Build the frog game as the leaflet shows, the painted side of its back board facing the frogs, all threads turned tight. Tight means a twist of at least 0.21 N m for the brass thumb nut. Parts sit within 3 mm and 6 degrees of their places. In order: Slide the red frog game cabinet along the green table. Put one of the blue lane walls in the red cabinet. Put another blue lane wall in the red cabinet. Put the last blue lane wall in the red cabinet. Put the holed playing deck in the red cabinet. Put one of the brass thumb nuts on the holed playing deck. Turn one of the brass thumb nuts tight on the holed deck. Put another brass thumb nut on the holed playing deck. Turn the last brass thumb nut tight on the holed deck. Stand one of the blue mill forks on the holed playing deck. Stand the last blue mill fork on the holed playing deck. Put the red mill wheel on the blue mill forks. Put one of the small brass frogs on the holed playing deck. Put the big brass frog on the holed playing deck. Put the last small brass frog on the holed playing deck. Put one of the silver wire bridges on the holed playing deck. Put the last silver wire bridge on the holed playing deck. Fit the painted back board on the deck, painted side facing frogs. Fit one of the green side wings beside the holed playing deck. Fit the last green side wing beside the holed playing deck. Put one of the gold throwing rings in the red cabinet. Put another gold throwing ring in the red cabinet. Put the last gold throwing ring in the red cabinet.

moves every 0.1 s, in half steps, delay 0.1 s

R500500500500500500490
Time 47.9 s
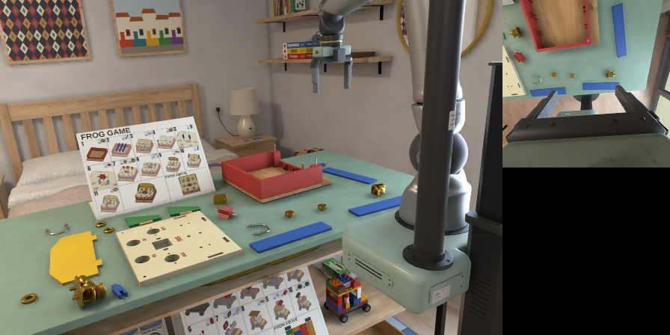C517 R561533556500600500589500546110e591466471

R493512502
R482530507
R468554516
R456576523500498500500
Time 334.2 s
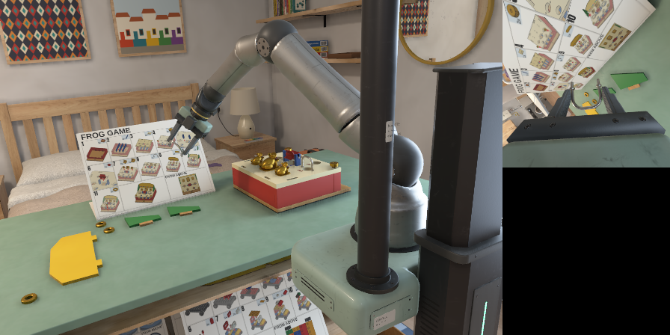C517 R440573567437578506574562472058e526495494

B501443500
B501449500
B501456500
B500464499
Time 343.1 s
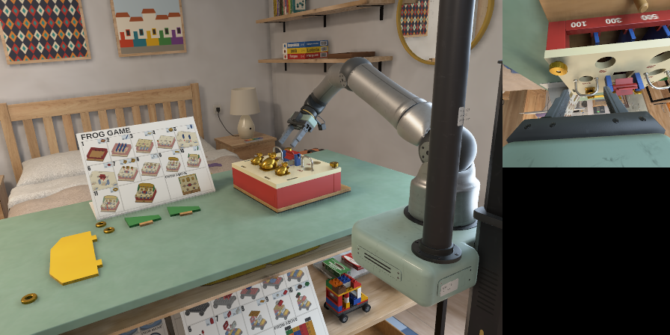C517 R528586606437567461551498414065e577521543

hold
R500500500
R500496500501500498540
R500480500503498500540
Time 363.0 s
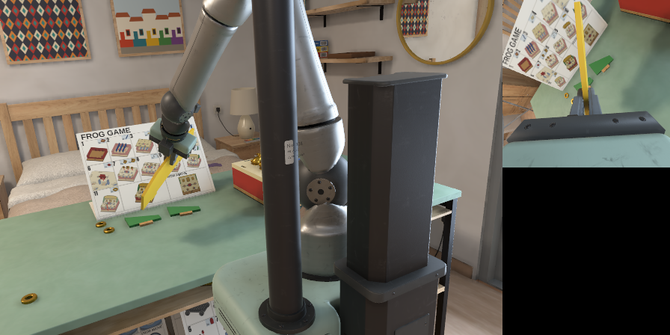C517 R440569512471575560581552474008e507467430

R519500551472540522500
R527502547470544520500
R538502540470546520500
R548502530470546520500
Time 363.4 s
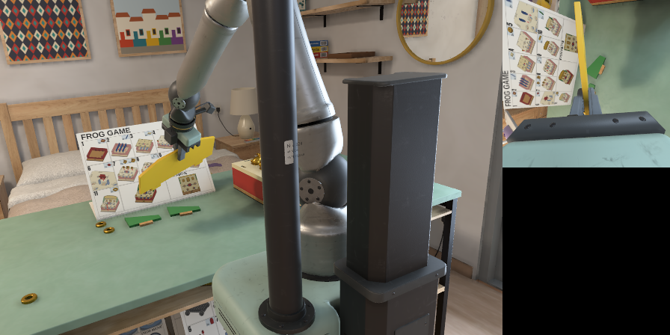C517 R446570523477583551558554438008e508468438

R551502522471548519500
R552502521471548516500
R553502519472548514500
R553502519473550513500
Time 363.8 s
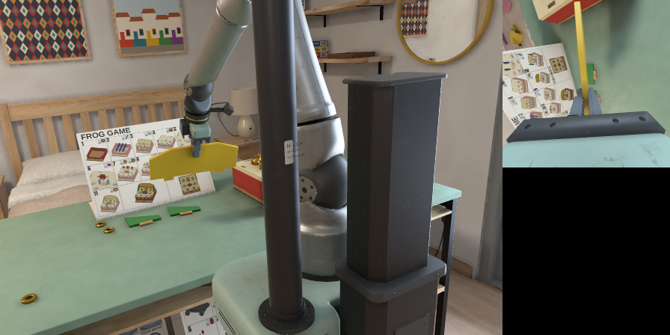C517 R458570528482590539523542412008e511468442

R553502519475552511500
R553500522476554510500
R553500522477554508500
R552500521479552505500
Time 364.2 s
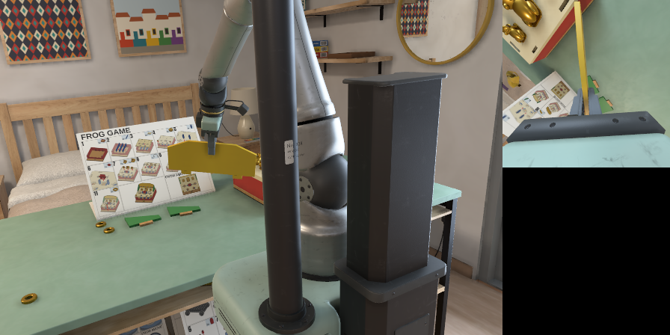C517 R470571532488596527481525405008e511469446

R553500522478554503500
R554500527478554503500
R557500544479554502500
R558498562480554500500
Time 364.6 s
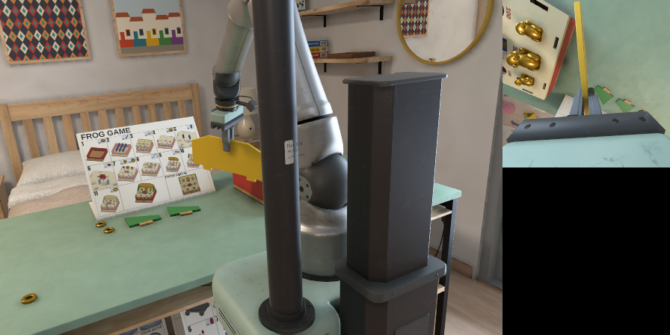C517 R482571539495599514443508418008e508472453

R559498578483552500500
R555496587485546497500
R547498581488538496500
R538502567492530497500
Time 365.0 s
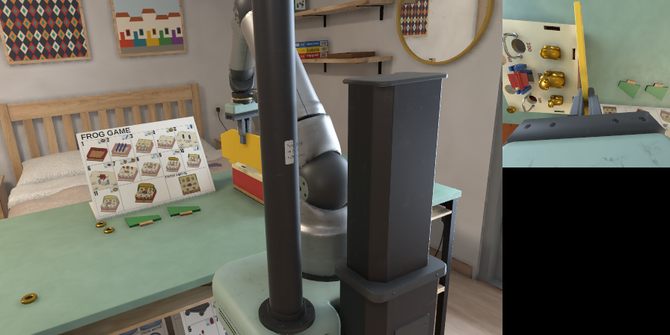C517 R494570557499600502418500443008e504482470

R525508543497518498500
R510516520498508499500
R502516504
R500510500
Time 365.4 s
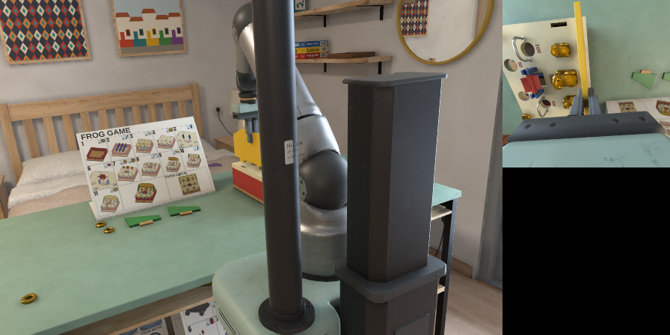C517 R497573562500600500413500451008e503486476

hold
hold
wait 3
R500500500
R500504500
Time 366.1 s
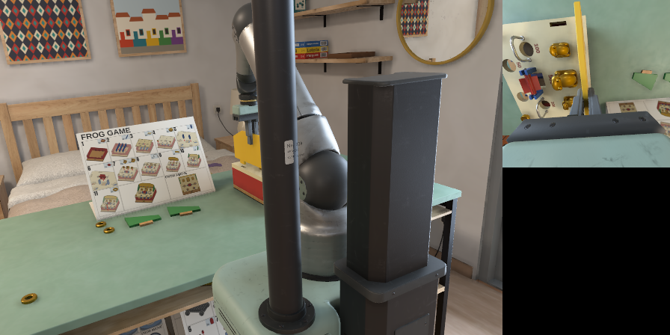C517 R497574562500600500413500451008e503487477

R500508500
R501510498
R501510498
R500510500
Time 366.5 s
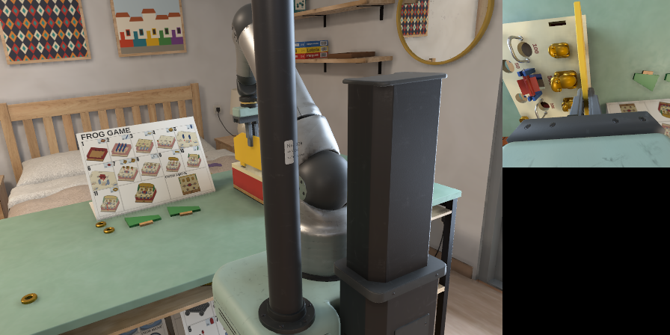C517 R497576562500600500413500451008e503487477

R500510500
R500510500
R500510500
R500512500
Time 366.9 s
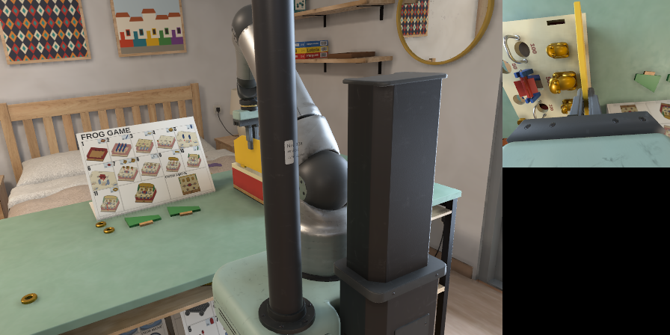C517 R497578562500600500413500451008e503488478

R500510500
R500508500
hold
hold
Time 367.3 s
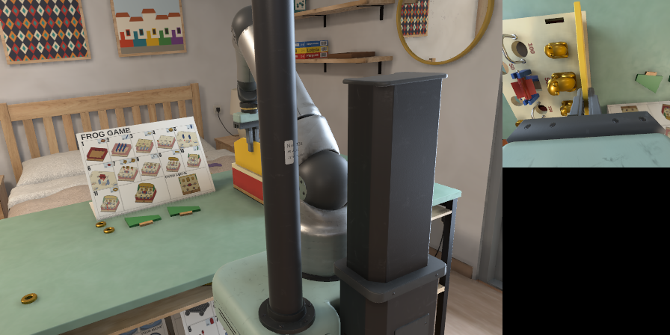C517 R497580562500600500413500451008e503488478

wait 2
R500504500498500499522
hold
R500502500
hold
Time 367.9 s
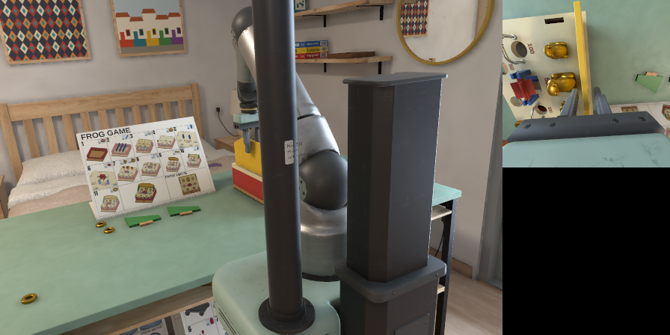C517 R497580562500600500413500451030e502488478

R500490500
R500470500
R492448497500496500540
R474434491500486500540
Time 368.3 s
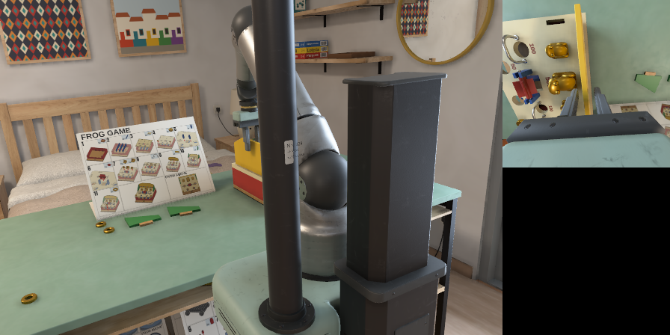C517 R497576562500600500413500450030e503487476

R449442485500472500540
R426472476500456500540
R423494476500446500536
R441502482500442500500
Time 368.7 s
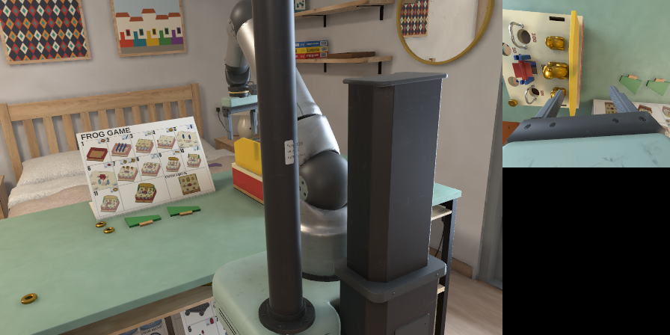C517 R484566558500600500429500429110e501484472

R459502488499442502500
R467500488499442502500
R470500490500442500500
R468500489500442500500
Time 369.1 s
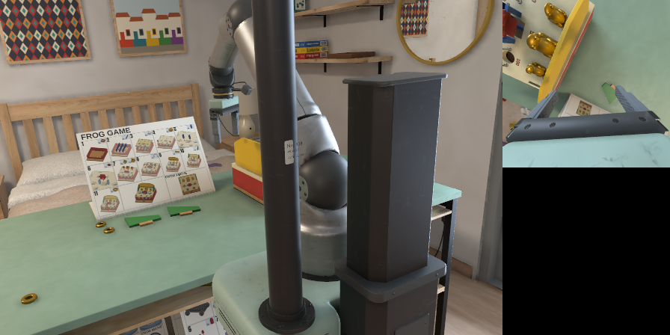C517 R475566555500600500468500405110e500484472

R468500489500442500500
R468500489500442500500
R468500489500442500500
R469500492500442500500
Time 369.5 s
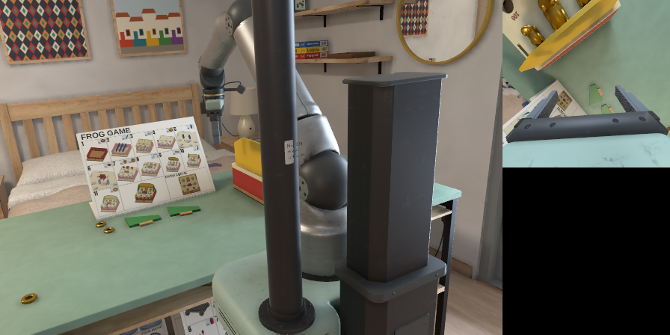C517 R468566553500600500512500401110e500484472

R469500492499442502500
R468500489499442502500
R469500488500442500500
R468500489500442500500
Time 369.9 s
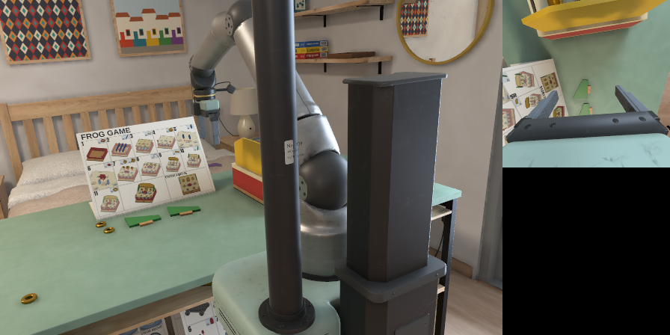C517 R461566551500600500555500416110e500485472

R467506491500442500500
R468516489500442500500
R467534488500440500500
R465558490500440500500
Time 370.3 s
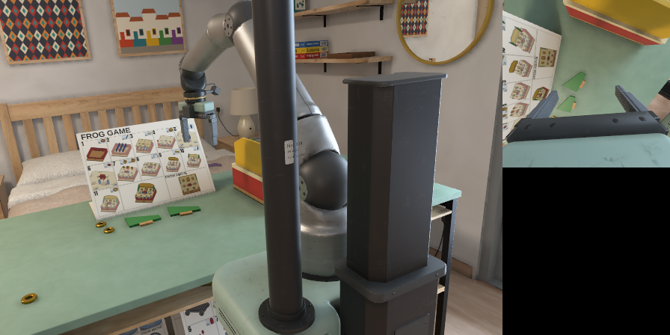C517 R454569548500600500586500449110e498487474

R464582488500442500500e490526527
R464600488500442500500
R465608487500444500500
R465606487500448500500
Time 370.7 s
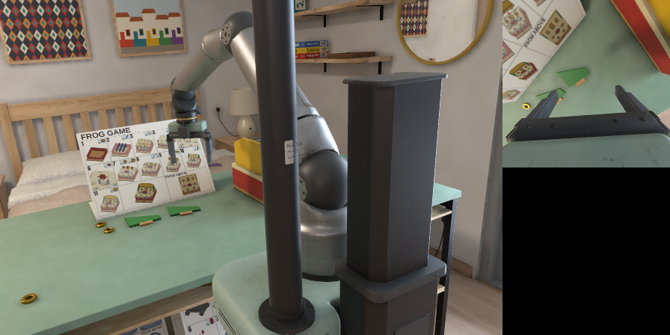C517 R446588546501600500600499493110e495494481

R468594489500454500500
R476578492499460502500
R482558494500470503500
R488538496502482501500
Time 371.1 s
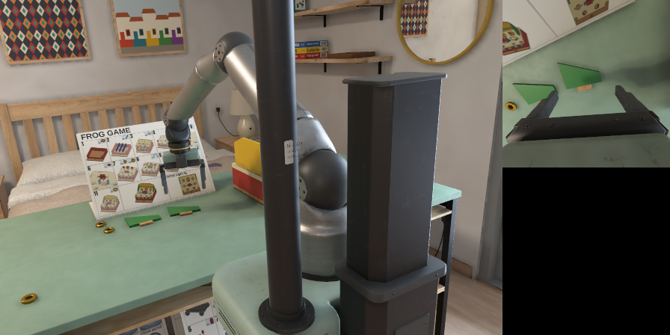C517 R440608544500600499596500527110e491503487

R492522497500490500500
R497510500
R500504500500498500500
hold
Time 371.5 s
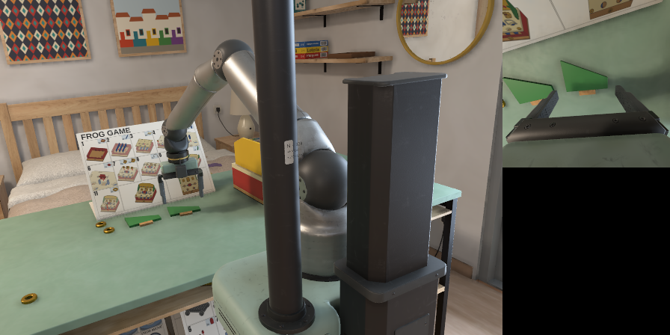C517 R438612543500600499594500533110e490505488

hold
hold
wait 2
R502516501
R502532501
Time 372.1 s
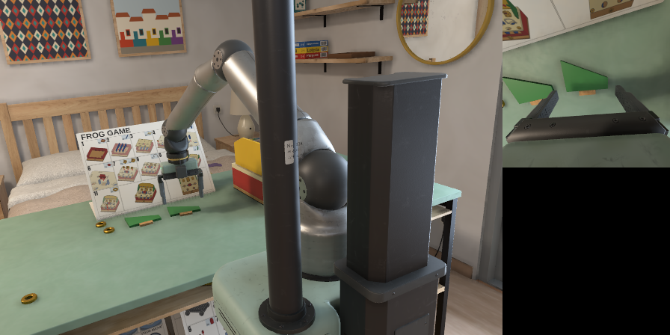C517 R438612543500600500594500534110e490505488

R500538500
R500534500
R500528500
R499520502
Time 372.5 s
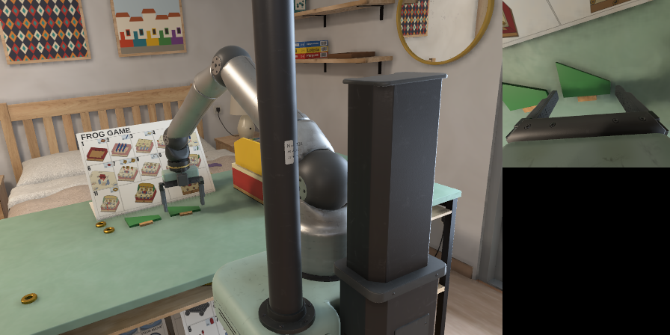C517 R438621543500600499594500534110e488509490

R500512500
hold
hold
R498498499502500501477
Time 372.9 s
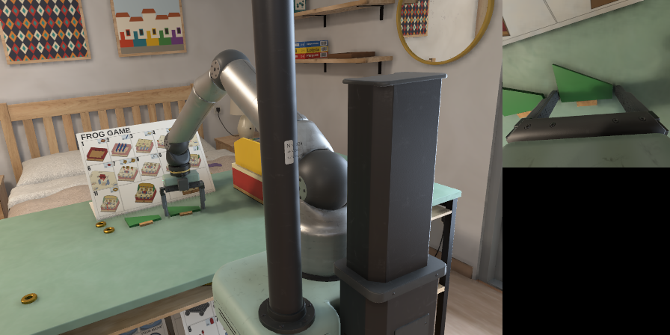C517 R438623544500600499594500534110e488510491

hold
R500500500
hold
hold
